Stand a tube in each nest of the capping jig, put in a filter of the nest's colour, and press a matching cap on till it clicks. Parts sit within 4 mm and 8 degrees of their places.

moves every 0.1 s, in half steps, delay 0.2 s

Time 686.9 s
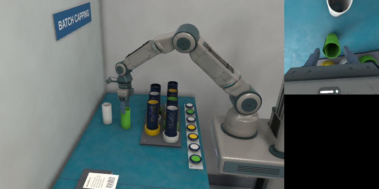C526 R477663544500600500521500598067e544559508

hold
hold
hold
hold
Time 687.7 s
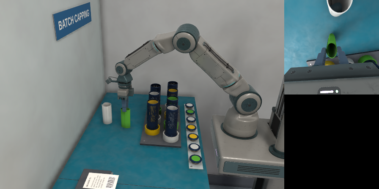C526 R477663544500600500521500598031e544559508

R500470500
R502440502500500498500
R507416505499500494500
R511400511497500494500
R518394516497500494500
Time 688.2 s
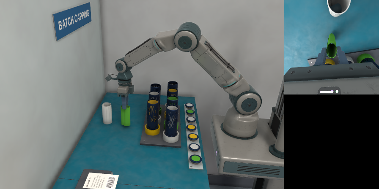C526 R477658544501600500521500598030e546557507

R527392523499500494500
R532396530499500494500
R543404539499500494500
R552414550497500494500
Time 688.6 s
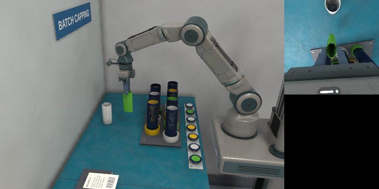C526 R481637547504600499521500598029e552551508

R561424555497500494500
R566434563499500494500
R571444568499500494500
R575454570499500494500
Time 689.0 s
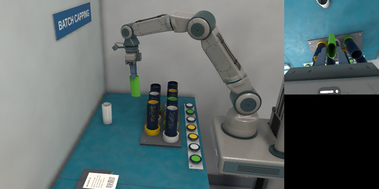C526 R491619556508600497521501598029e560546512

R575466570499500494500
R570476566499500494500
R559494555499500494500e510498515
R545510543e501500510
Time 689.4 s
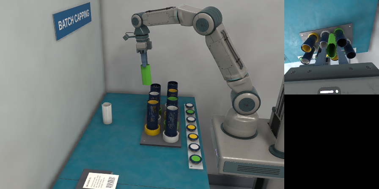C526 R503610568511599497521500598029e566543516

R525520523500500496500
R511522511
R504516503
hold
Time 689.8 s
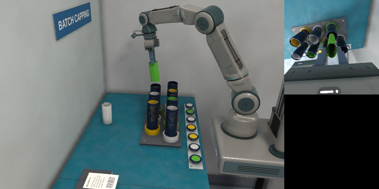C526 R515610579515599496521501598029e568543518

hold
hold
hold
R498508498
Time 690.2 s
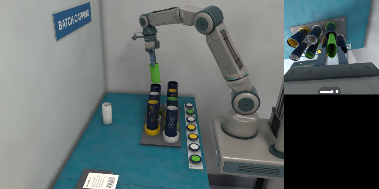C526 R515612579515599496521500598029e567543519

R498518498
R498522498
R498518498
R496514500
R494514501
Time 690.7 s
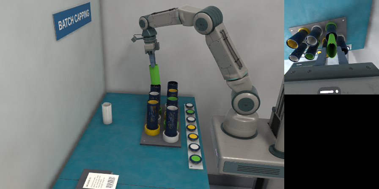C526 R515615579515599496521500598029e567543519

R496514500500500502500
R504516498501500506500
R516522496504500516500
R524532495505500522500
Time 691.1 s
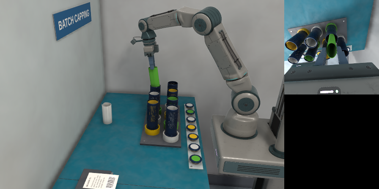C526 R514618579515599496521500598029e566544519

R522550495505500522500
R514570496502500514500
R504584500501500506500
R502582500
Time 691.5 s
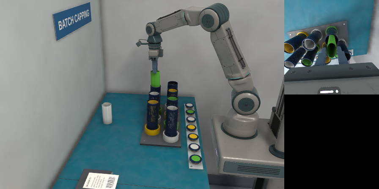C526 R517623578505600499521500598029e573540517

R500564500
R500540500500500500538
R500518500
hold
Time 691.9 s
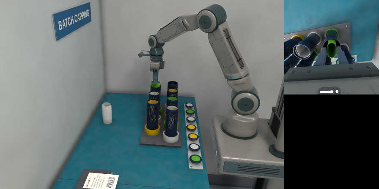C526 R518640578500600499521501598029e570541519

hold
hold
hold
R498486500
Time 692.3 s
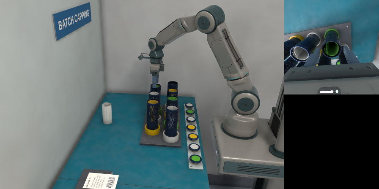C526 R518642578500600499521501598067e569542519

R492474499
R475468491
R452474484
R422488475
R404502471
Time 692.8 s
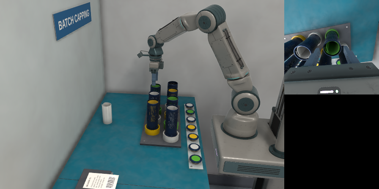C526 R516638578500600499521501598067e569542518

R393514467
R391522465
R391528465
R393532465
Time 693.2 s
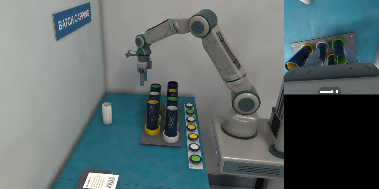C526 R499637572501600499521501598067e560547518

R393534467
R395534466502500502500e431570494
R395536466
R399540466
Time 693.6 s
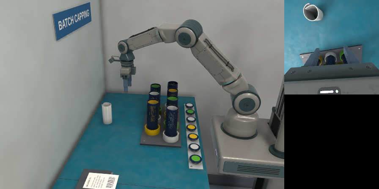C526 R477643565501600499521501598067e547558518

R412540472
R429540478
R452532486
R473524493
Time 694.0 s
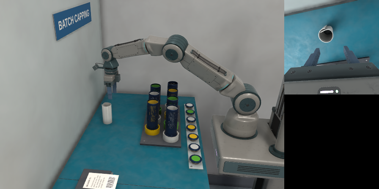C526 R459650559501600500521500598067e534575518

R492512499
hold
hold
hold
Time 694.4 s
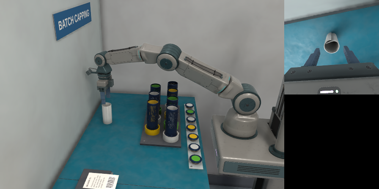C526 R451656556500600500521500598067e529583519

R500500500
R500506500
R502520500
R502530500
R502534500
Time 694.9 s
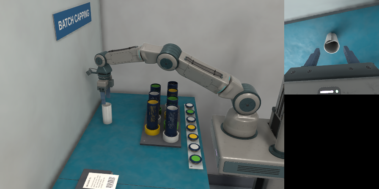C526 R451657556500600500521500598067e529583519

R500526500
R500516500
hold
hold
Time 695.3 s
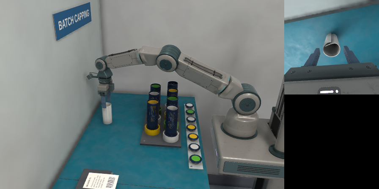C526 R451663556500600500521500598067e529584519

R500500500500500500460
hold
hold
hold
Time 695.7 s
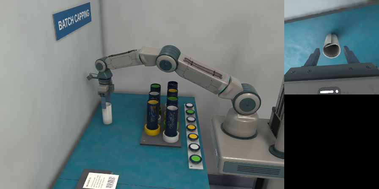C526 R451663556500600500521500598067e528585519

hold
hold
hold
hold
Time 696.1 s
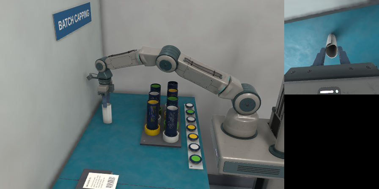C526 R451663556500600500521500598036e528585519

hold
hold
R502486500500500500496
R504468500
R510438503500500498500
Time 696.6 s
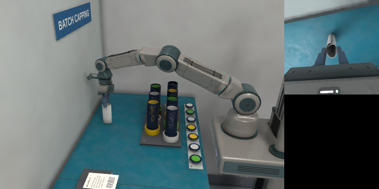C526 R451663556500600500521500598030e528585519

R519414508500500496500
R536402514
R553402520498500496500
R569408524498500496500
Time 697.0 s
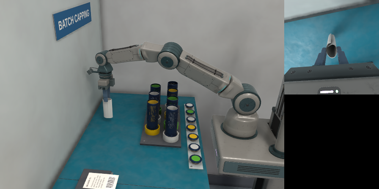C526 R452655557501600500521500598030e531580519

R578414529499500494500
R584422530499500494500e551432492
R588430530e553436492
R592436531500500496500
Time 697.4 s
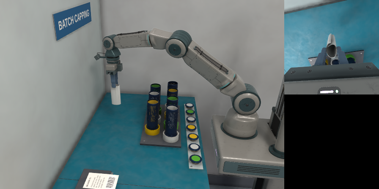C526 R465634562503600499521500598030e540566519

R597440535499500494500
R599442536
R597446535497500494500
R599448536
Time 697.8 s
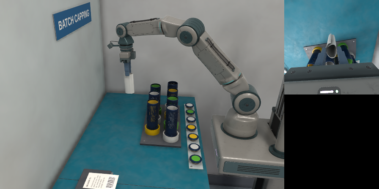C526 R483621568506600499521500598030e552554518

R601452536500500496500
R603456538500500496500
R605460536499500494500
R605468538
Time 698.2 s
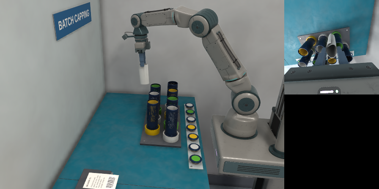C526 R503610575509600498521501598030e564545518

R605476538500500496500
R599488536500500496500
R586506532499500494500
R565528524
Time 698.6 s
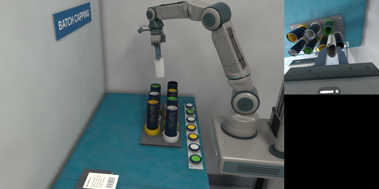C526 R524604583511599497521500598030e576538518

R544542517500500496500
R525542509500500496500
R510532503
R502518500
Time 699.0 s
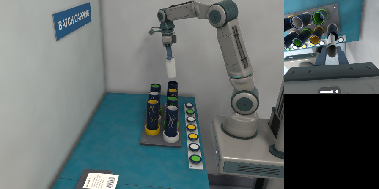C526 R539608588514599497521500598030e581537519

hold
hold
hold
R500508498
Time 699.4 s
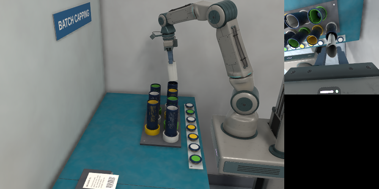C526 R540612588515599497521500598030e581537519

R500516498
R500520498
R498518500
R496514500
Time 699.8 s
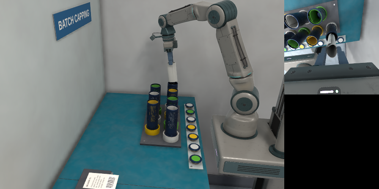C526 R540614588515599497521500598030e580537519

R494514503
R498514500500500502500
R504516500501500508500
R516522496504500516500
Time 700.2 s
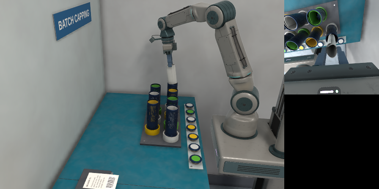C526 R539617588515599497521500598030e579538520

R524532495505500522500
R522552495504500520500
R514570498502500514500
R504582500
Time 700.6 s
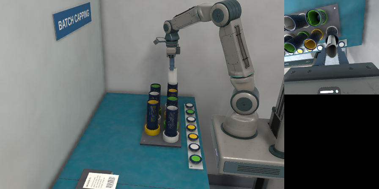C526 R542623587504600499521500598031e584535518

R500582500
R500564500
R500540498502500502537e480508504
R500516498
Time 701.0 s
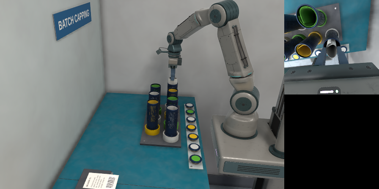C526 R543639587501600499521501598030e583536521

R500506498500500500500
hold
hold
R500498500
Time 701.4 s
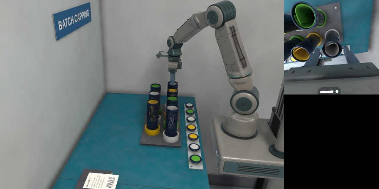C526 R543642587500600500521500598067e580537521

hold
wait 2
R500488500
R500478500
R500474500
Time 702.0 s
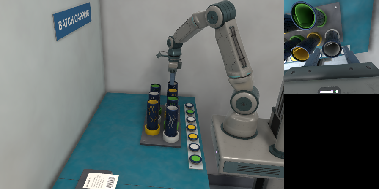C526 R544642587500600499521501598067e580538521

R500478500
hold
R500494500
hold
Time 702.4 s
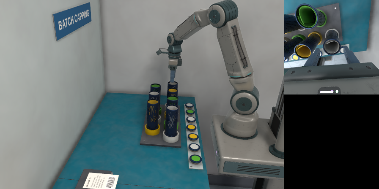C526 R543637587500600499521501598067e582537520

hold
B496500500
B484500500
B467500500
B452500501
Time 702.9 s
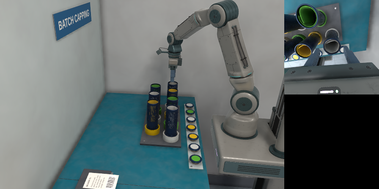C526 R544637587500600499521501598067e582536520

B445500501
B444500501
B451500501
B464500501
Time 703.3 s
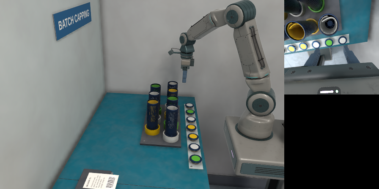C526 R563637584500600499521501598067e598537517

B482500501
hold
hold
hold
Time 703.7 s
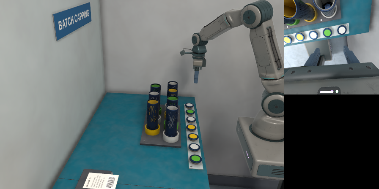C526 R575637582500600499520501598067e614536515

hold
hold
hold
R501502506
R499510512
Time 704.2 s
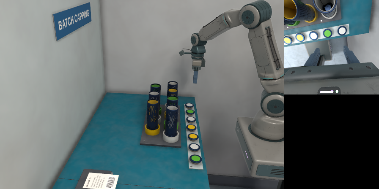C526 R574637582500600499520501598067e613536515

R499532522
R497556529
R498584534
R497602539
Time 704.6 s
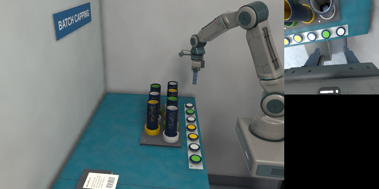C526 R574641585500600499520501598067e611538517

R497612541
R497612541
R500602534
R499586526
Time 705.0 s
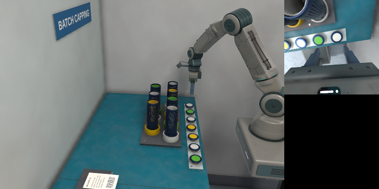C526 R574661593500600499520501598067e601546528

R500562514
R499540506
R500518502
hold
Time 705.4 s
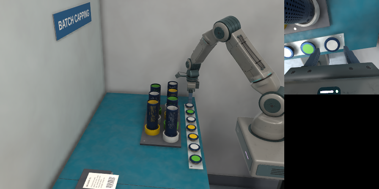C526 R574677598500600499520501598067e594556538

hold
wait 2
R500510500
R498522500
R498532502
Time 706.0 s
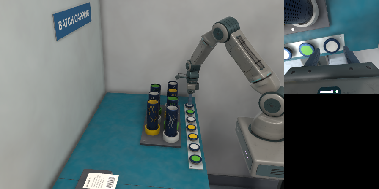C526 R574679598500600499520501598067e594557539

R498530502
R500520500
R500508500
hold
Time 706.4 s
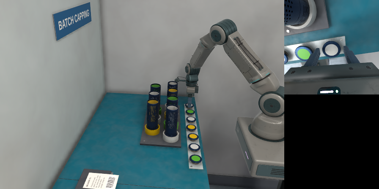C526 R573684598500600499520501598067e592560542

hold
R500500500500500500482
hold
hold
hold
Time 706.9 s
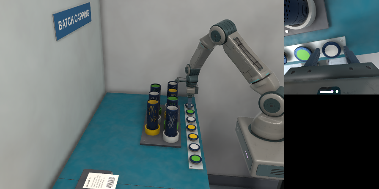C526 R573685598500600499520501598055e592560542

hold
R500500500500500500494
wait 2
R500488500
R500470500
R500442498
R498418498e517462460
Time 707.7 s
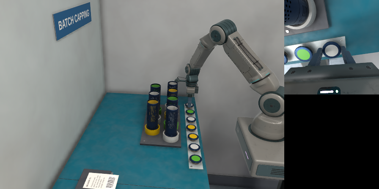C526 R573684598500600499520501598053e592560542

R494400497
R487392495
R481392492
R473394491
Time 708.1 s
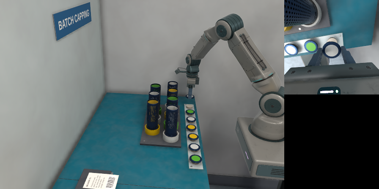C526 R572667598500600500520500598053e596553535

R460398487
R449404482
R437416477
R426428475
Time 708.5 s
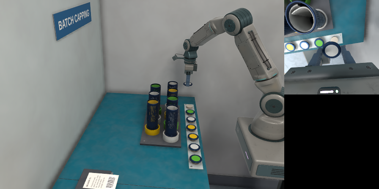C526 R566646595500600499520501598053e601546527

R422446473
R428464474
R441490479
R456510485
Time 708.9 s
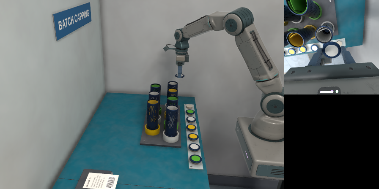C526 R552632590500600499520501598053e600545522

R473522491
R488522497
R498514500
R502506500
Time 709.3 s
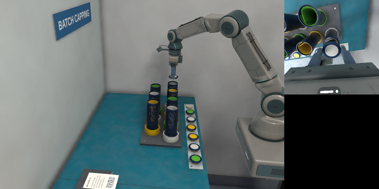C526 R544634588500600499520501598053e595547522

hold
R500500500
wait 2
R500512500
R500524500
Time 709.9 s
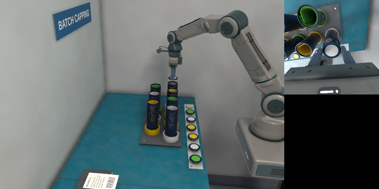C526 R544635587500600499520501598053e595548522

R500534500
R500532498e484510500
R500522498
R498510498500500500513
